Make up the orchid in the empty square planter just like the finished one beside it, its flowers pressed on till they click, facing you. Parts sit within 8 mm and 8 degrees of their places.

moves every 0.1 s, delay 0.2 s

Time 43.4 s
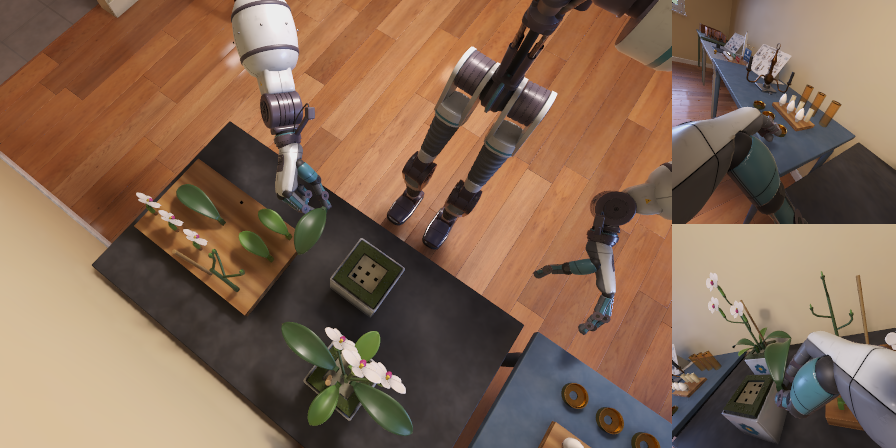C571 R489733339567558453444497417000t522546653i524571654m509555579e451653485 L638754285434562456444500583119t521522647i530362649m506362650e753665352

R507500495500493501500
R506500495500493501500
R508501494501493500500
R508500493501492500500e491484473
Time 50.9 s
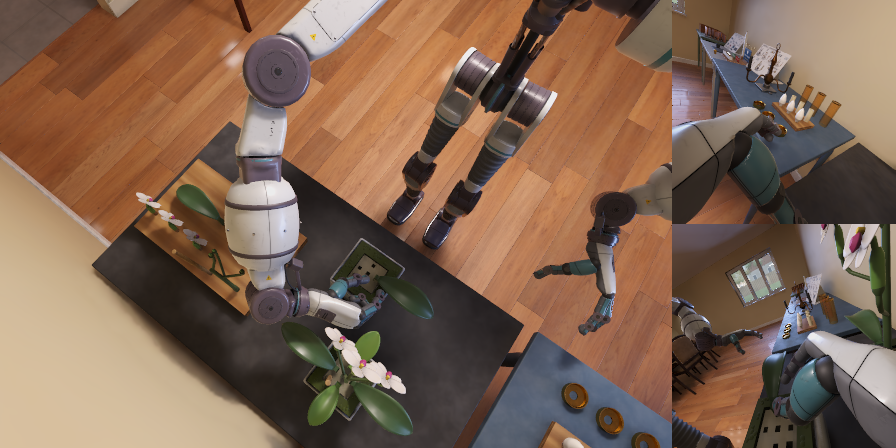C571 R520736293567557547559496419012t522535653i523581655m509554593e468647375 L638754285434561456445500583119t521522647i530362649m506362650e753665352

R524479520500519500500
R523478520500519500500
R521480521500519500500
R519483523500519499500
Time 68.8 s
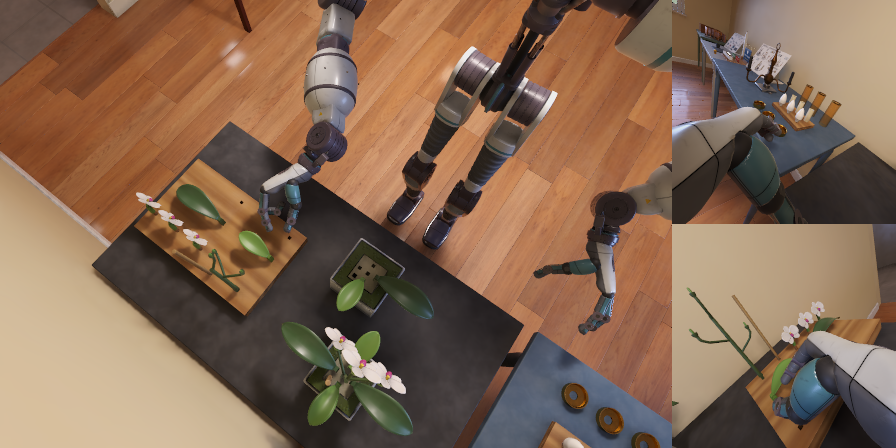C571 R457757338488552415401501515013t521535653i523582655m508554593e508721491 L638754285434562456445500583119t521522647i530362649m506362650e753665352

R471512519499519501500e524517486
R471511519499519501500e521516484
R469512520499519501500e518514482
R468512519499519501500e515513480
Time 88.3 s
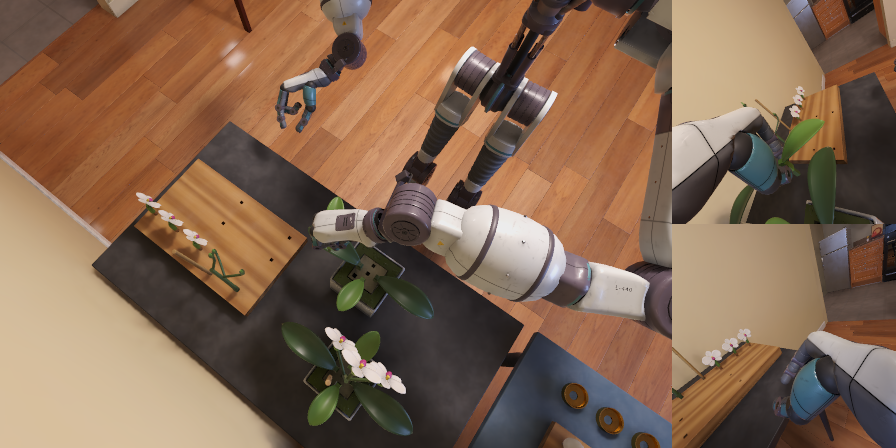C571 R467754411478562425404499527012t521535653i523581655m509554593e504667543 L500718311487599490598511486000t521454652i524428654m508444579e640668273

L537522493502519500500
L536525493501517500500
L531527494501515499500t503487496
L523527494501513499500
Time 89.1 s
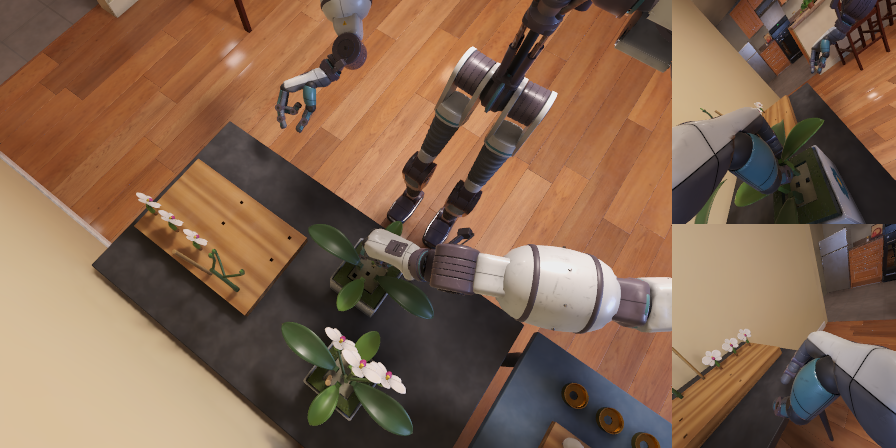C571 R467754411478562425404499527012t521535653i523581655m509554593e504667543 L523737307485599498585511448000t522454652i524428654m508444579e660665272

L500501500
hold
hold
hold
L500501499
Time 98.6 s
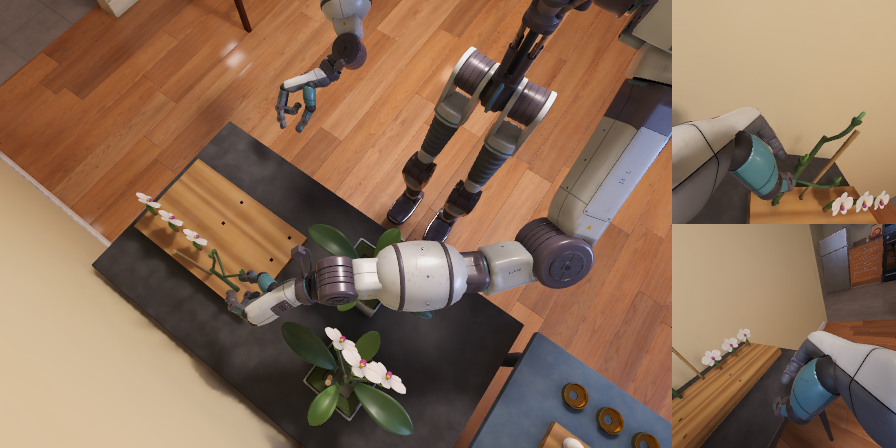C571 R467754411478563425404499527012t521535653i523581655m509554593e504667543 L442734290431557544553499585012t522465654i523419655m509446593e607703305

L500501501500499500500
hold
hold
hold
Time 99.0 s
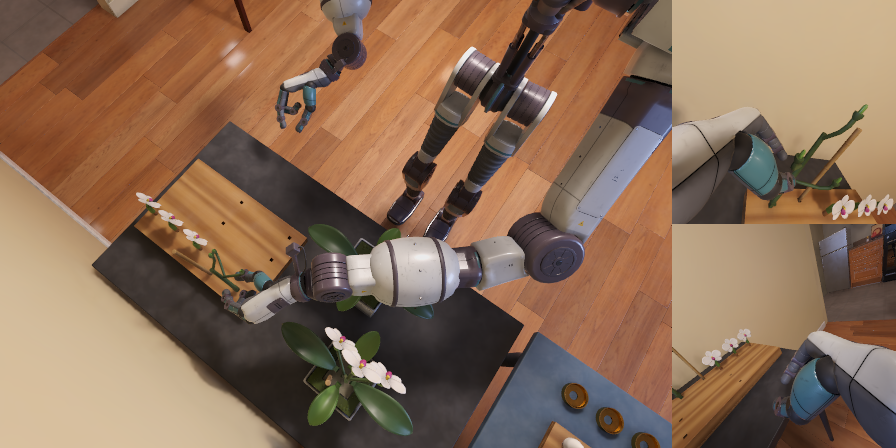C571 R467754411478563425404499527012t521535653i523581655m509554593e504667543 L440736291430557543552499586012t522465654i523419655m509446593e606704306

hold
L496504502
L491508505500500501500
L488510507
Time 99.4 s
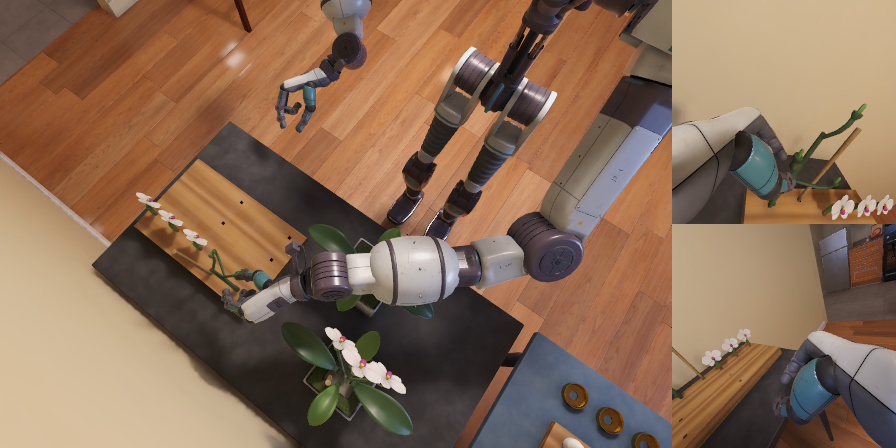C571 R467754411478562425404499527012t521535653i523581655m509554593e504667543 L440736291430558543551499586012t522465654i523419655m509446593e605704307

L488509507
L490507506
L494506504
L497503503
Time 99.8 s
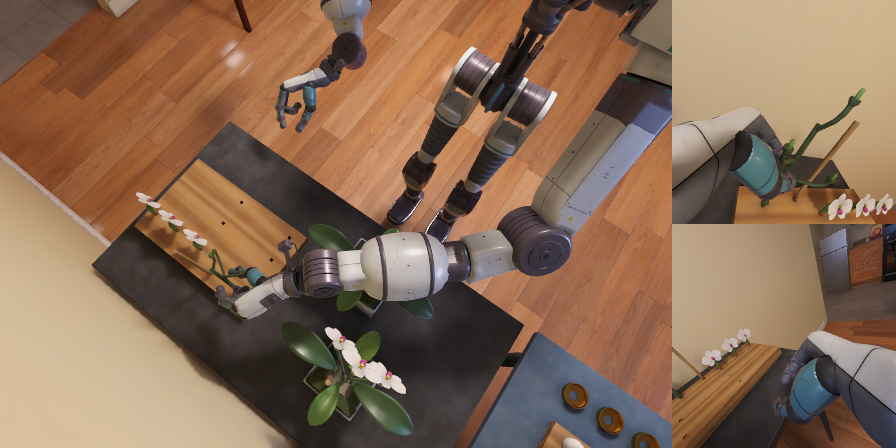C571 R467754411478562425404499527012t521535653i523581655m509554593e504667543 L435740294430557543552499586012t522465654i523419655m509446593e600705310

hold
hold
Lt500497500i500502500
Lt500494500i501505500
Li501506500
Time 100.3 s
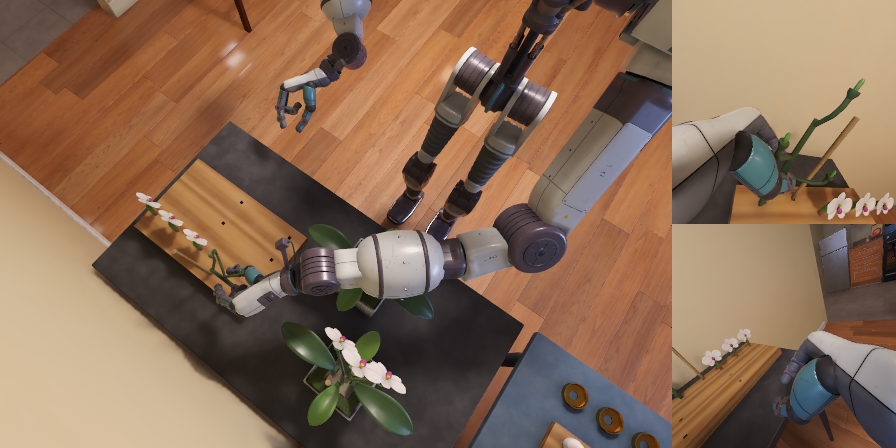C571 R467754411478562425404499527012t521535653i523581655m509554593e504667543 L434741295430557543552499586012t522465654i523419655m509446593e600706311

Lt500495500i501506500
Lt500495500i501505500
Lt499495500i500505500
Lt499495500i500505500
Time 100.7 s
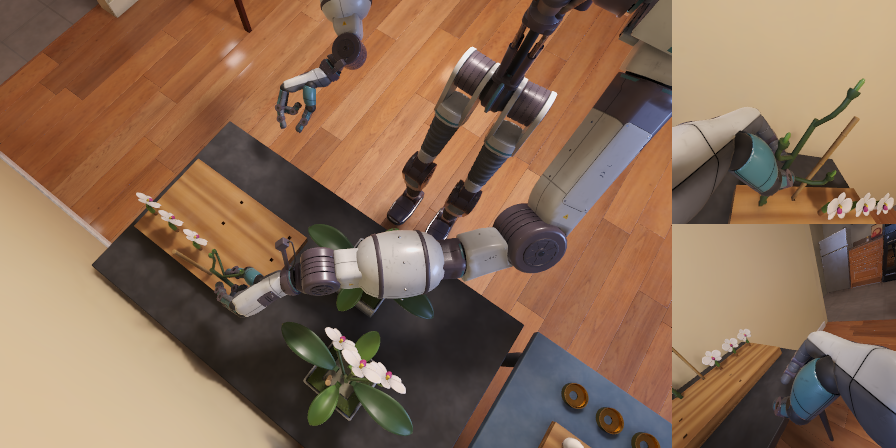C571 R467754411478562425404499527012t521535653i523581655m509554593e504667543 L434741295430557543551499586002t522458654i524426655m509446593e600706311

Lt500498499i500502499
Lt501495498i501505498m500500499
Lt501492497i501508497m500501496
L499500500t501490497i502510497
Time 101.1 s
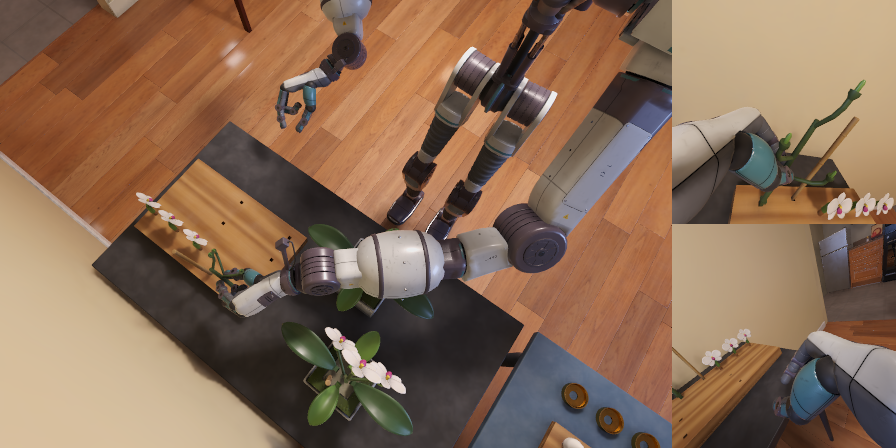C571 R467754411478562425404499527012t521535653i523581655m509554593e504667543 L434741295430557543551499586000t521456654i524428655m509446593e600706311

Lm500500496
Lm500500496
Lm500500496
Lm500500496
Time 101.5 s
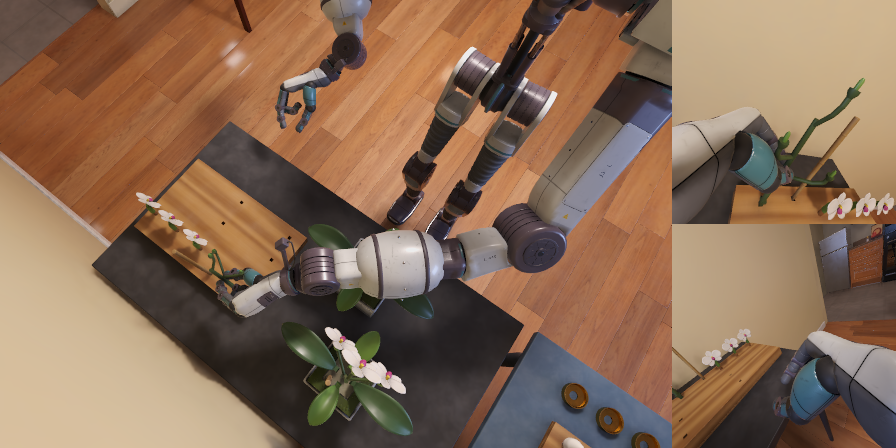C571 R467754411478562425404499527012t521535653i523581655m509554593e504667543 L434741295430557543551499586000t522455653i525429655m509446588e599706311

L500498500
L500490500i501509497m500500496
L501480500e503494491
L503470500m500500497
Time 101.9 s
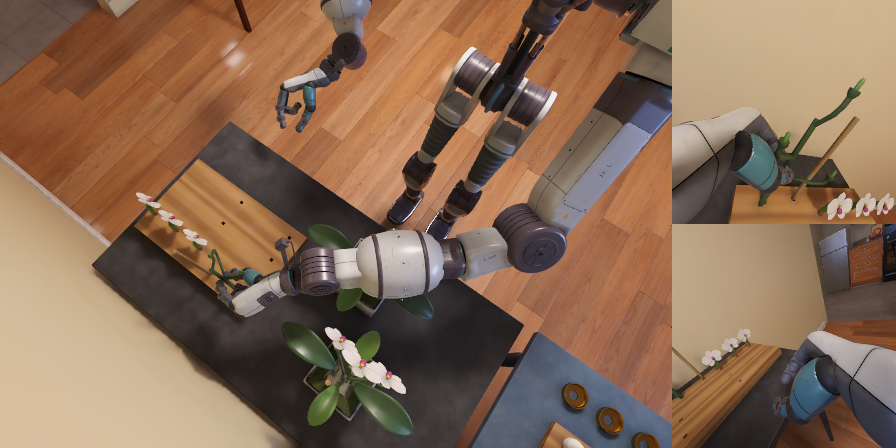C571 R467754411478562425404499527012t521535653i523581655m509554593e504667543 L434740295430557543551499586000t522455653i525429655m509446584e599705311

L507464501m500499498
L522466502
L539473503m500498498
L549479503e547506485
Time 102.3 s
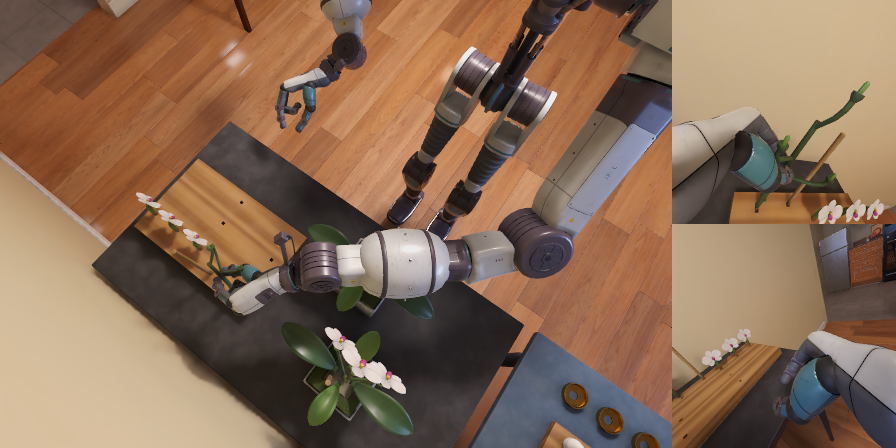C571 R467754411478562425404499527012t521535653i523581655m509554593e504667543 L436726295430557542551500586000t521455653i524429655m509445580e605704306

L551479503e549503485
L551480503e549501487
L551482505e548500488
L551480504e548497489
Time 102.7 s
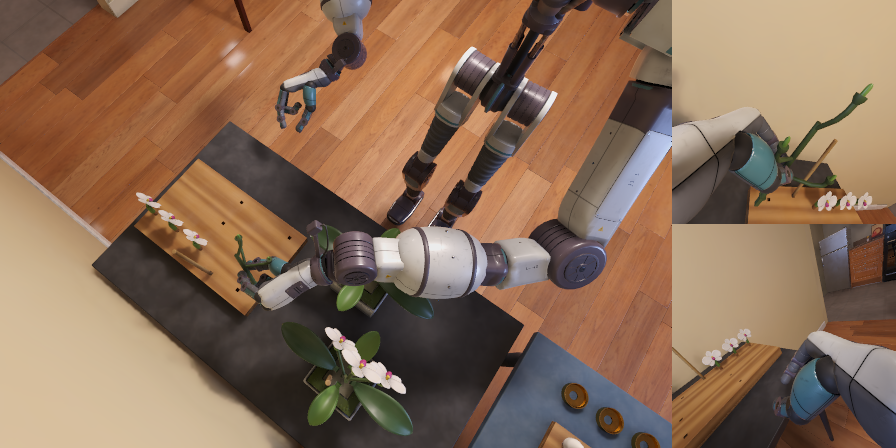C571 R467754411478562425404499527012t521535653i523581655m509554593e504667543 L457717296429557542551500586000t521455653i524429655m509444578e625706301

L551480504e548495490
L551479504e547492490
L551482504e548491491
L551481503501500499500e548489492
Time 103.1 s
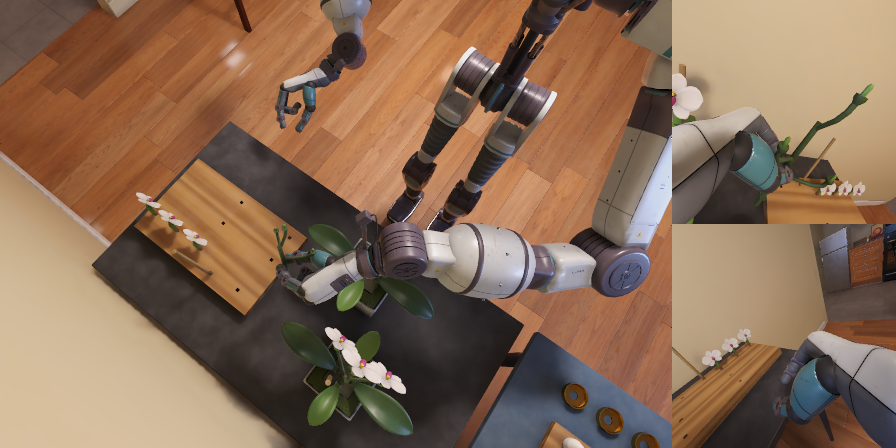C571 R467754411478562425404499527012t521535653i523581655m509554593e504667543 L479708298429557542551500586000t521455653i524429655m509444578e646705297

L551480503e548486493
L550480504e549483494
L549481504e549481495
L544483503e544480496
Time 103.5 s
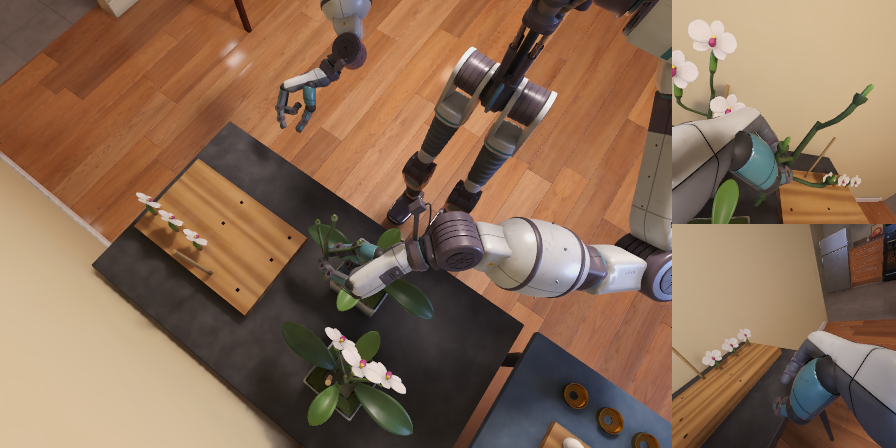C571 R467754411478562425404499527012t521535653i523581655m509554593e504667543 L501699300429557541550499587000t521455653i524429655m509444578e666700295

L537488503e538482498
L525498502e528488500
L514507500
L505507500
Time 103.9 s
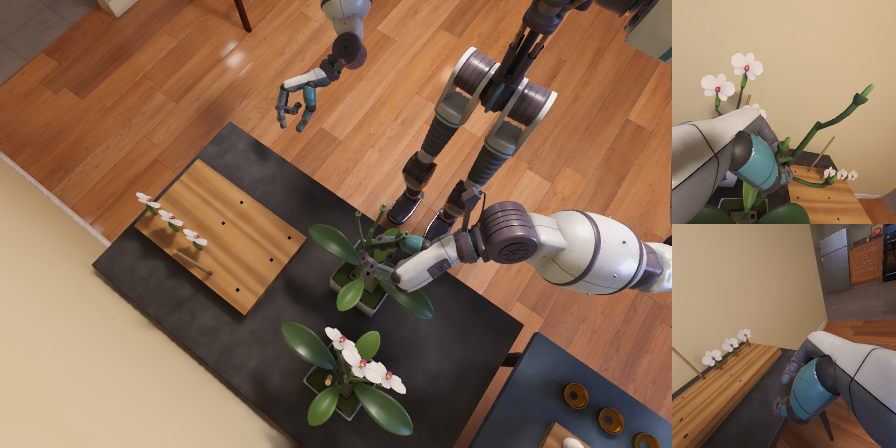C571 R467754411478562425404499527012t521535653i523581655m509554593e504667543 L519693301429557542550499586000t521455653i524429655m509444578e682693295

hold
hold
hold
L501504500503499499500
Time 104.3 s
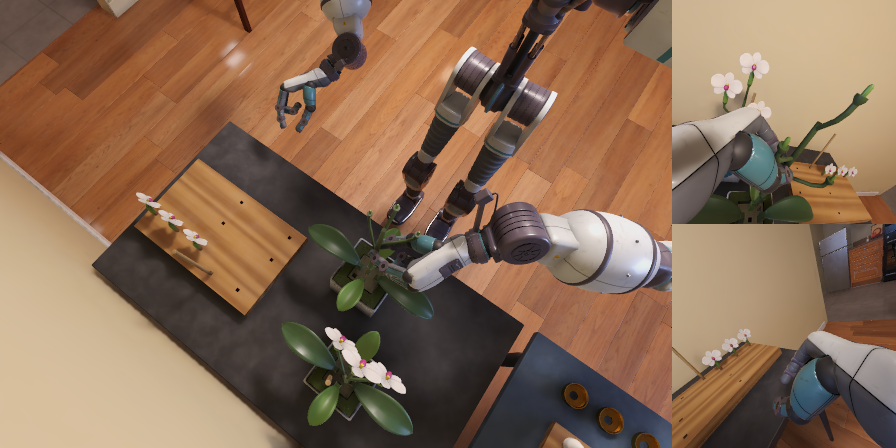C571 R467754411478562425404499527012t521535653i523581655m509554593e504667543 L521695301430557542551499586000t521455653i524429655m509444578e684693295

L501509500505498498500
L500515500504497498500
L499519500503498498500
L500520500502499499500
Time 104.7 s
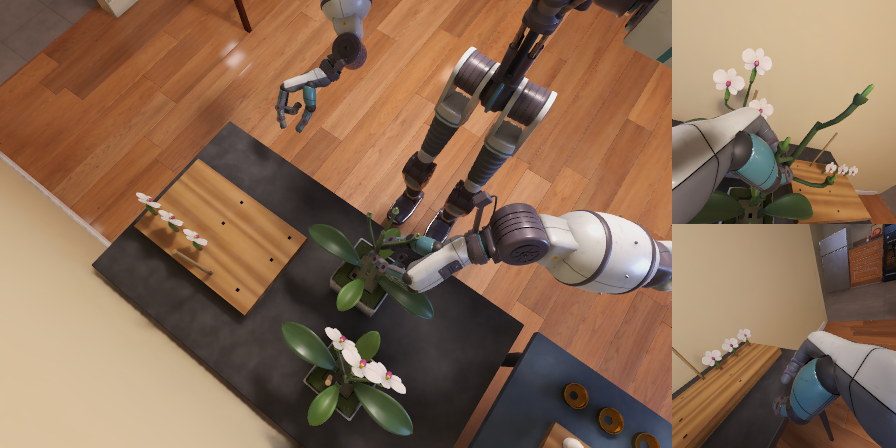C571 R467754411478562425404499527012t521535653i523581655m509554593e504667543 L521697301430557543549494587000t521455653i524429655m509444578e684695296

L500518499t503491497
L500515500
L500511501
L500506500
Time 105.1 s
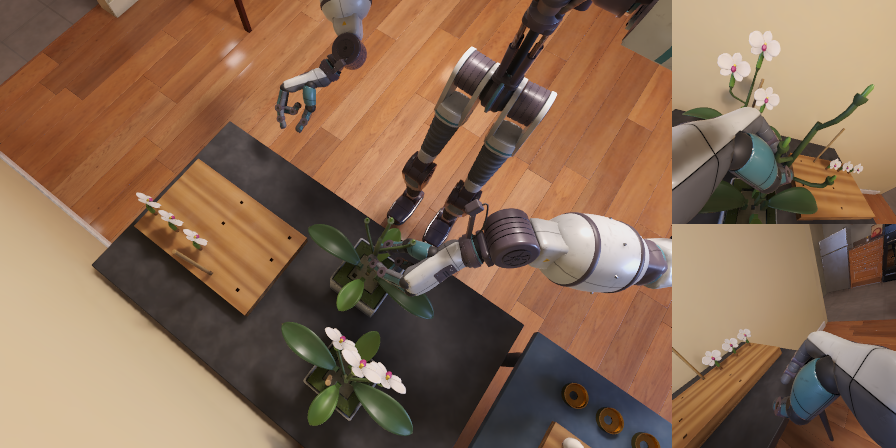C571 R467754411478562425404499527012t521535653i523581655m509554593e504667543 L521705301430557544548491588000t521455653i524429655m509444578e685698299

hold
hold
hold
L501500500498500500500
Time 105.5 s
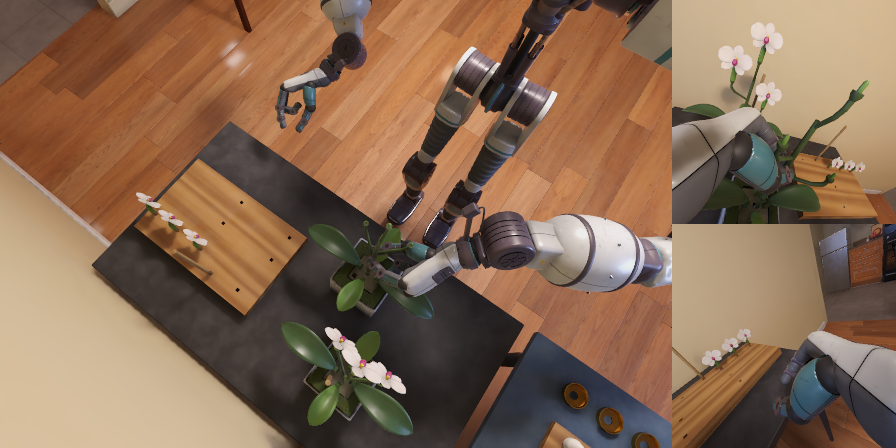C571 R467754411478562425404499527012t521535653i523581655m509554593e504667543 L521708301430557544548492588000t522455653i524429655m509444578e685698300

L501499500497500501500
L500499500498500501500
hold
hold
hold
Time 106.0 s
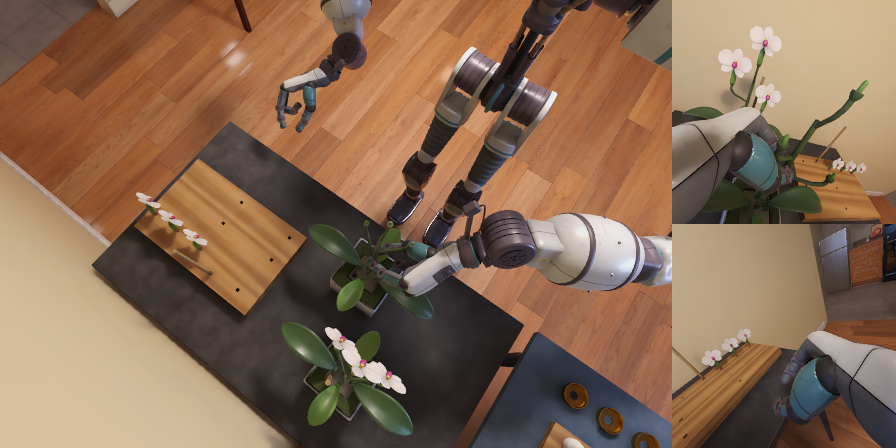C571 R467754411478562425404499527012t521535653i523581655m509554593e504667543 L521707301429557542548495588000t522455653i524429655m509444578e685699300

L500501500
L500504500
L500506500
L500506500e501498499
L500505500e501498499
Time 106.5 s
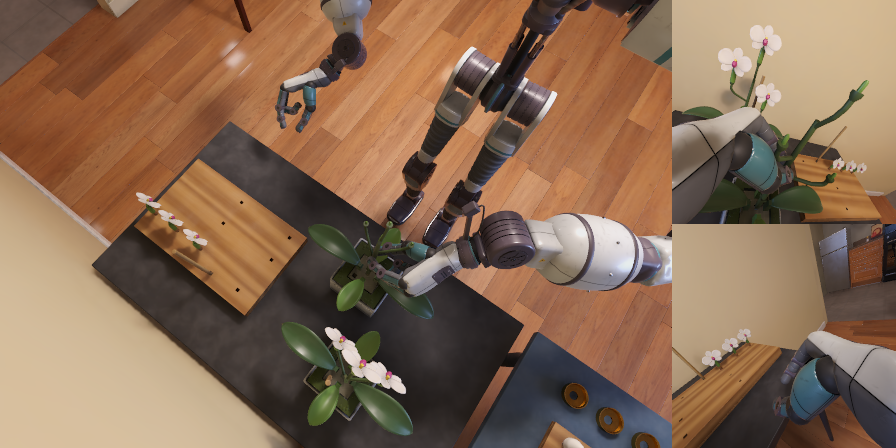C571 R467754411478562425404499527012t521535653i523581655m509554593e504667543 L521709301429557542548494588000t522455653i524429655m509444578e686699301

L500505500
L500506500
L500506500
L500506500
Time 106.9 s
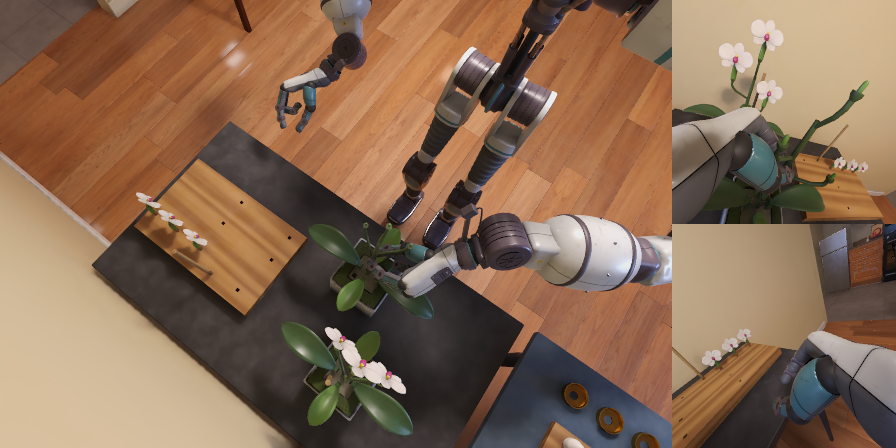C571 R467754411478563425404499527012t521535653i523581655m509554593e504667543 L521711301429557542548494588000t522455653i524429655m509444578e686699301

L500505500
L500505500
L500506500
L500506500
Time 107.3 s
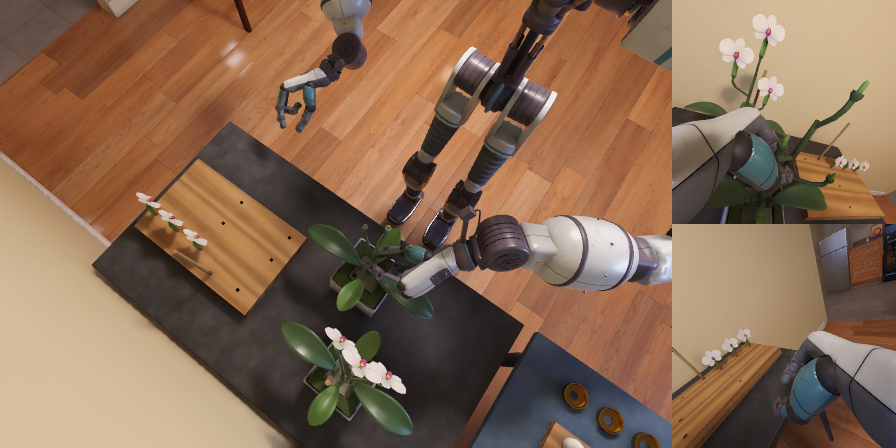C571 R467754411478562425404499527012t521535653i523581655m509554593e504667543 L521714301429557542548494588000t522455653i524429655m509444578e686700302

L500505500
L501506500
L501506500
L500506500
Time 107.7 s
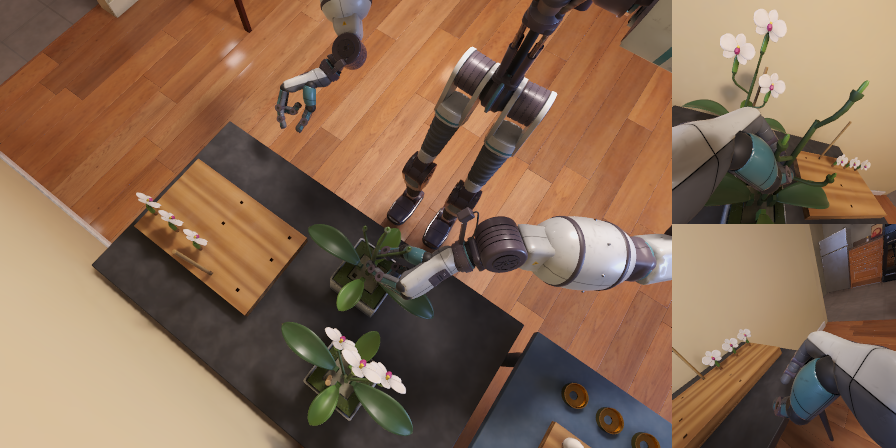C571 R467754411478562425404499527012t521535653i523581655m509554593e504667543 L521716301429557542548495588000t522455653i524429655m509444578e687701303

L500505500
L500505500
L500505500
L500506500
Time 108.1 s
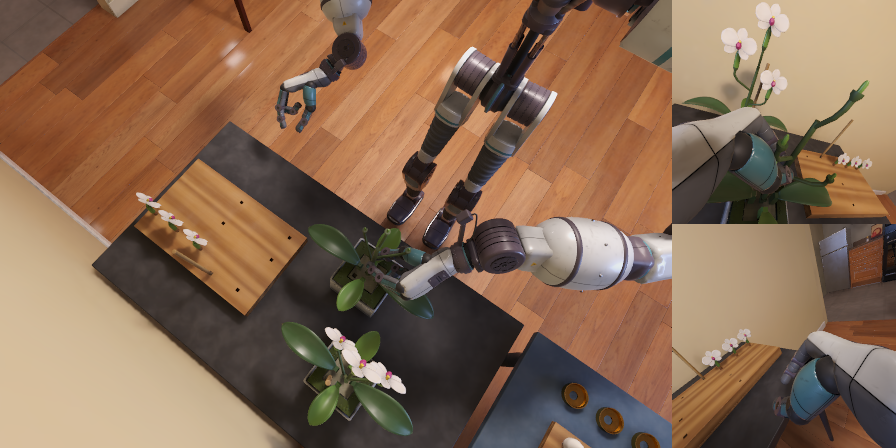C571 R467754411478562425404499527012t521535653i523581655m509554593e504667543 L521719301429557542548495588000t522455653i524429655m509444578e687702304

L500506500
L500506500
L500505500
L500504500
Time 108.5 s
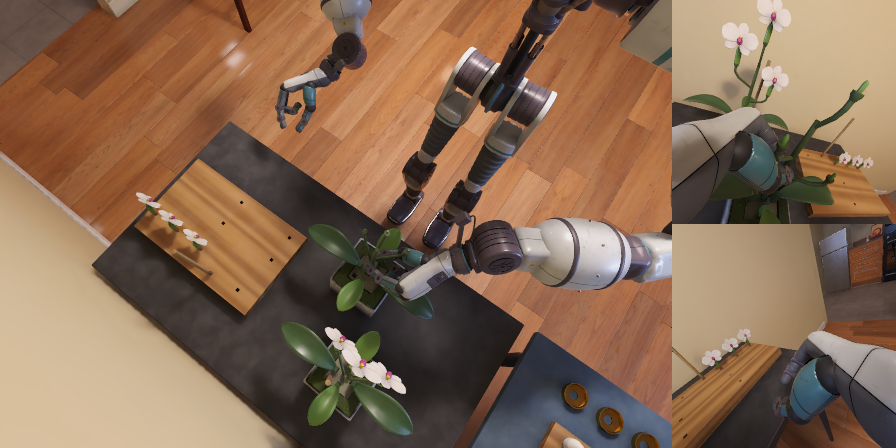C571 R467754411478562425404499527012t521535653i523581655m509554593e504667543 L521721301429557542548494588000t522455653i524429655m509444578e687703305

hold
hold
R493496491500498500500e507507501 L500501500t501493498i501507498
R485491480500496500500e511515499 Lt500498499i500502499
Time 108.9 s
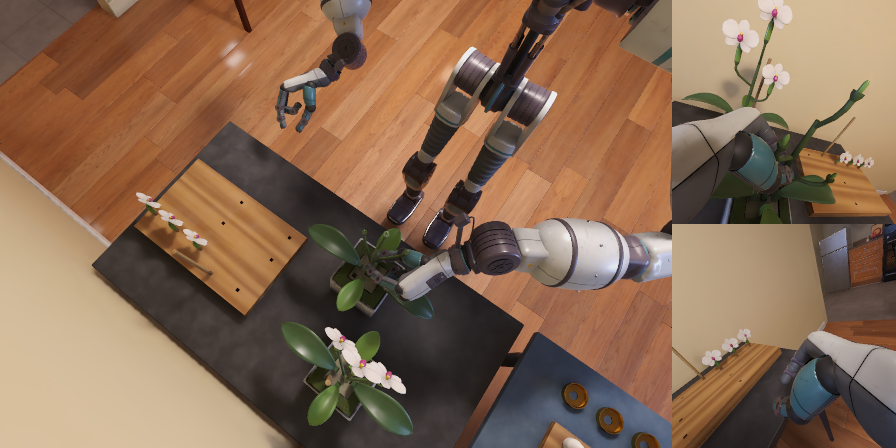C571 R467754411479563425404499527012t521535653i523581655m509554593e504667543 L521722301429557542548495588000t522455653i524429655m509444578e687703305

R479487472499494500500e512520497 Lt500501500i500499500
R475484467499492500500e507522491
R472482462499491500500e497521486 Lt500501500i500499500
R470481459499490500500e480512481 L501498499i500499500
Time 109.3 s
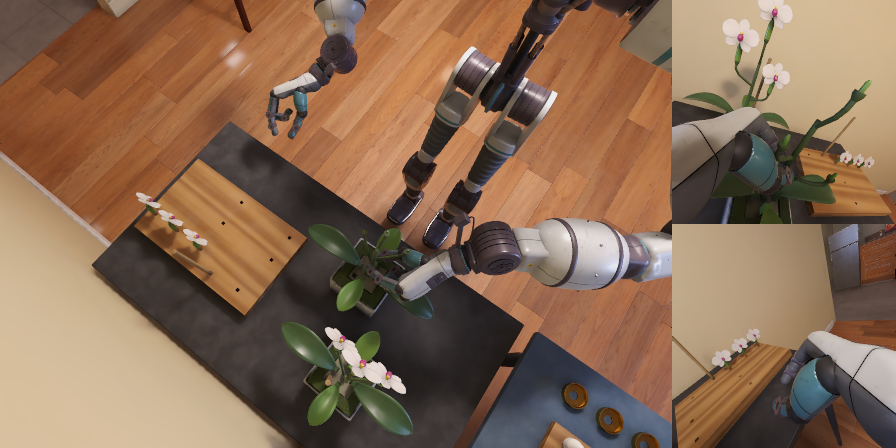C571 R459749400485562423402499519012t521535653i523581655m509554593e508675541 L521723301429557542548494588000t522456653i524428655m509444578e687703305

R469480458499488500500e461496477 L508493495t500503500i500497500
R469481458500488500500e449483475 L516488490t500506500i499494500m500502503
R469480457499488500500e447478472 L526483486500498500500t500507500i499493500m500500505
R469481458499488500500 L535486486500495500500m500501506
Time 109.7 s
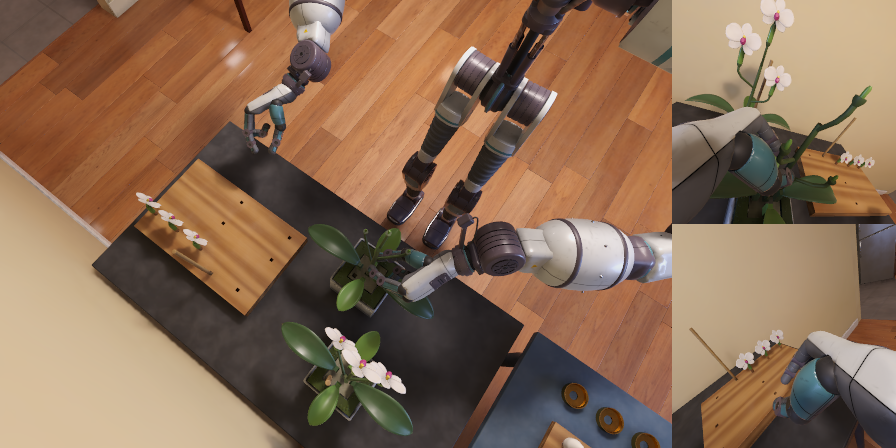C571 R447741382497561421400500503012t521535653i523581655m509554593e494676531 L525719299429557542547495588005t522460653i524424655m509444579e691700304

R470482460499488500500e463488471 L542498489500492500500t499503500m500503507e540485513
R471481461499488500500e472497472 L545509494499490500500m500502506e542491523
R473482464500489500500e477500473 L543514498499490500500m500501505
R476484466500490500500e478499473 L539515498499490500500
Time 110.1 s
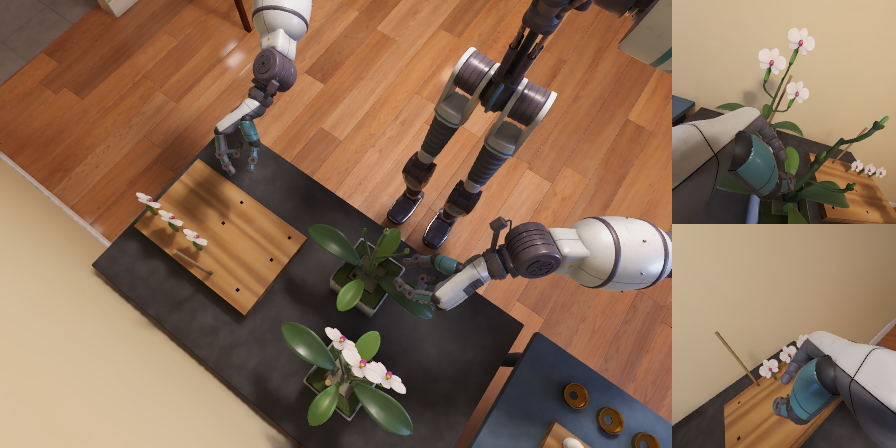C571 R434733364512560421401500485012t521535653i523581655m509554593e477671518 L542718294425558533537495593011t521465653i523419655m509447588e707693309

R477486468499491500500e478496474 L535513497499490500500m500500503
R479488471499492500500e479494475 L532514498500490499500m500499502e526494521
R481488473500493500500e481493476 L530512498500491499500m500499502
R482487474500493500500e482492475 L529510498499491500500m500499502
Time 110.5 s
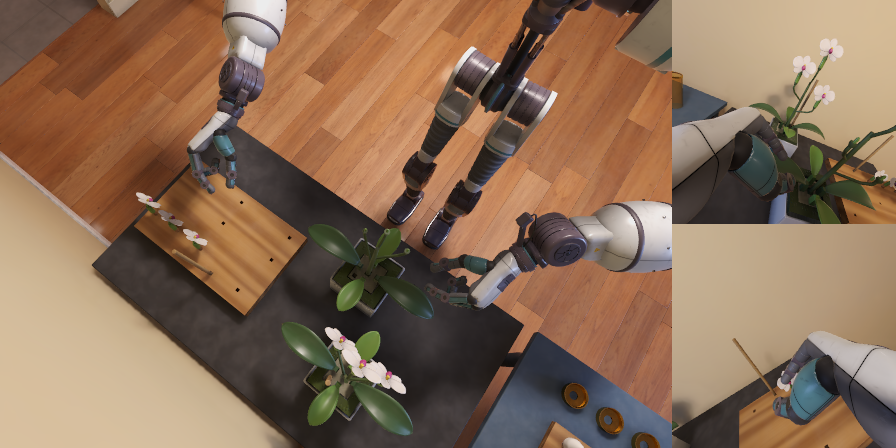C571 R424726349524559423404500471012t521535653i523581655m509554593e468669507 L559724292421559520522496598012t521465653i523419655m509447592e720691320

R483490475500493500500e482492475 L530512499500491500500
R482489475499493500500e482491474 L529511499500491499500
R482490475500493500500e483491473 L528511499499491499500
R481487474500494500500e485492472 L529511498499491500500
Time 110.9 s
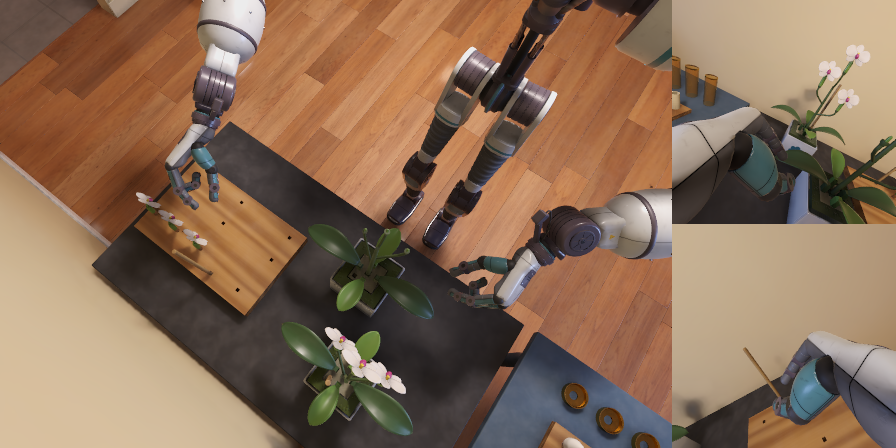C571 R417722340531559425407500462012t521535653i523581655m509554593e460666495 L570729291420559510510496599012t521465653i523419655m509446593e730690330

R481488473500494500500e488500471 L532513498500490499500
R481487472499493500500e492510469 L533513498500489499500
R482489470499493500500e497520466 L537514498499488499500
R482488468499494500500e499522463 L542515498499486499500
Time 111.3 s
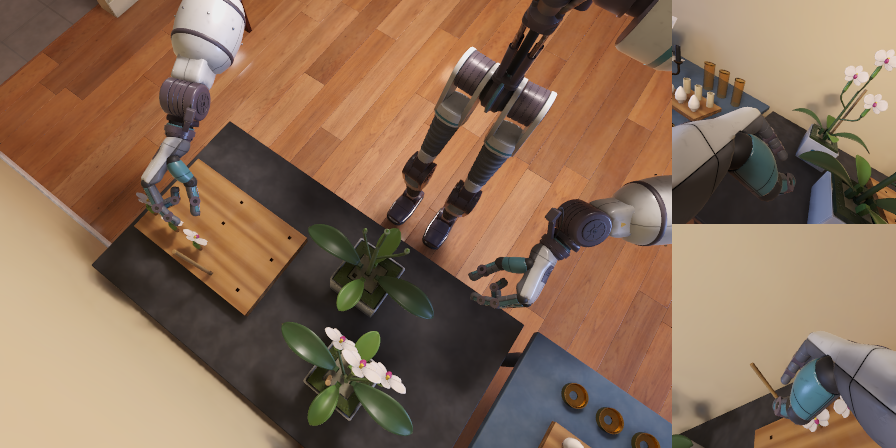C571 R409717328538558428412500453012t521535653i523581655m509554593e455665483 L584734290420560498495497600012t521465653i523419655m509446593e737689343

R490498473500495500500 L547518498499485499500
R500506479 L548519497499485499500
R504506488 L548518497499485499500e509503556
L547518497499485499500e506502552
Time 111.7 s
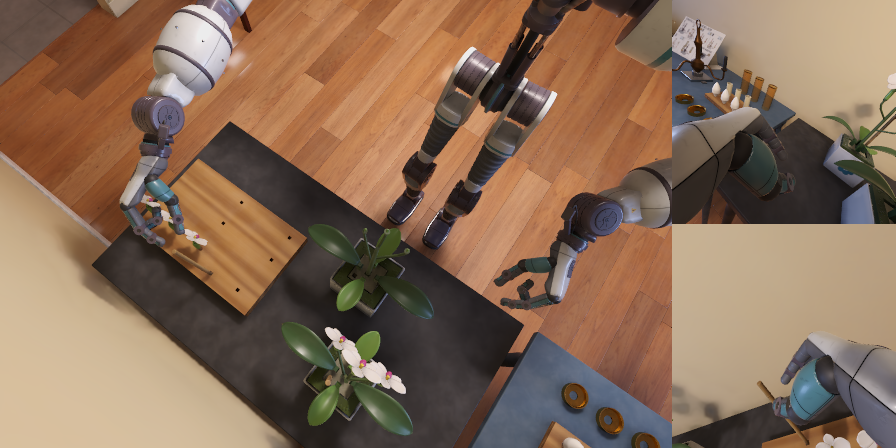C571 R405716316544558431415500447012t521535653i523581655m509554593e455674469 L606741288424561479472498596012t521465653i523419655m509446593e744689365

L547519497499486499500e503501549
L545518497500487499500e501501547
L541517497500488499500e499501540
L536515497500489499500e498501532
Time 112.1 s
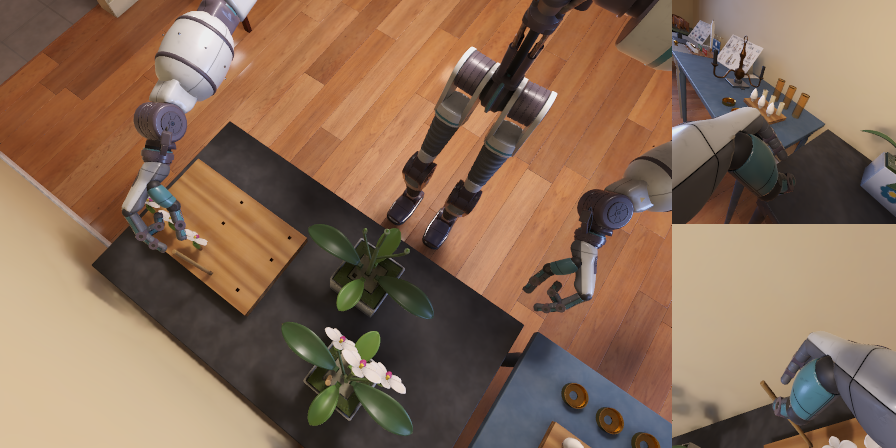C571 R405716316543558430415500447012t521535653i523581655m509554593e455674468 L624748286429561466456499590012t521465653i523419655m509446593e746688386

L529512498499492500500e498500525
L522508498499494500500e498500518
L514506499e497501511
L505502499
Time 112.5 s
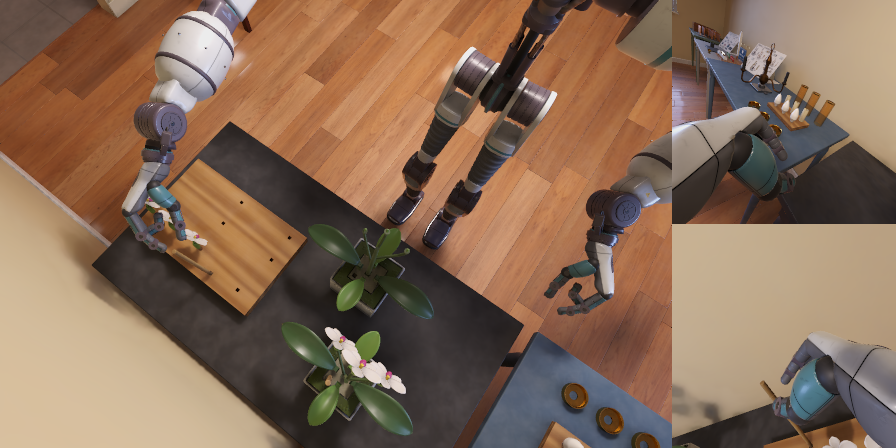C571 R405716315543558430415500447012t521535653i523581655m509554593e455674468 L638753285434561457445500584012t521465653i523419655m509446593e746688397

L500500499
hold
hold
hold
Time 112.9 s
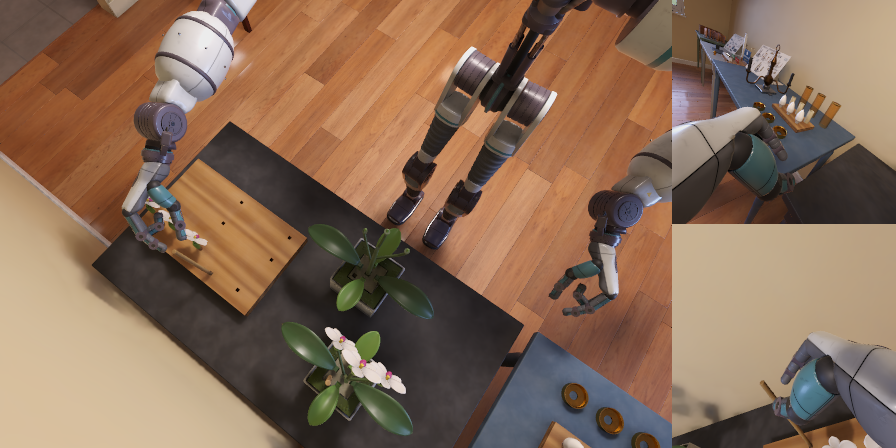C571 R405716315543558430415500447012t521535653i523581655m509554593e455674469 L639754284434562456445500583012t521465653i523419655m509446593e745688398

R503504495
R506508490
R508510487501500501500
R507509487
R506508490
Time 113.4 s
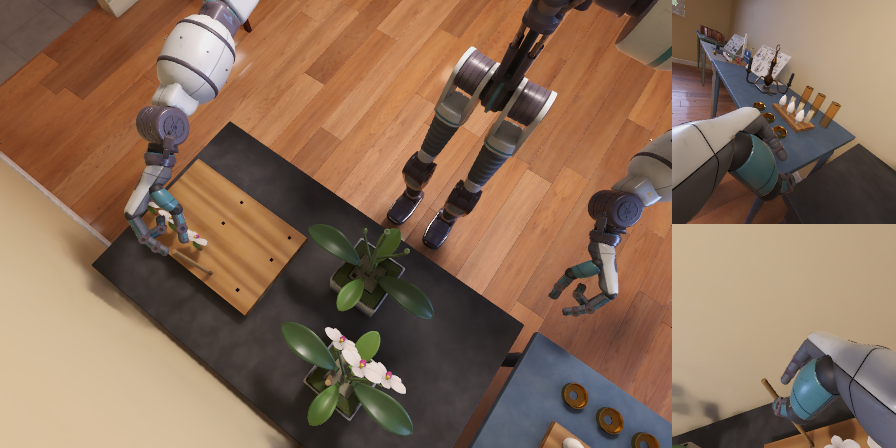C571 R407718313543558431415500447012t521535653i523581655m509554593e455676466 L639754285435562456445500583012t521465653i523419655m509446593e745688398

R505507493
R503503496
hold
hold
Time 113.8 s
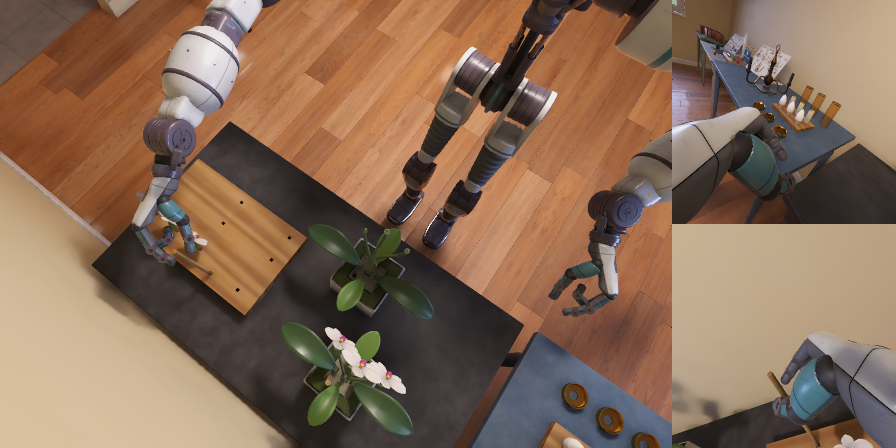C571 R409722309542559431415499447012t521535653i523581655m509554593e455677463 L639754284435562456445500583012t521465653i523419655m509446593e745688398

hold
Rt500501500i500498500
Rt500504500i500495500
Rt500504500
Rt500504500i501495500
Rt500504500i501495500
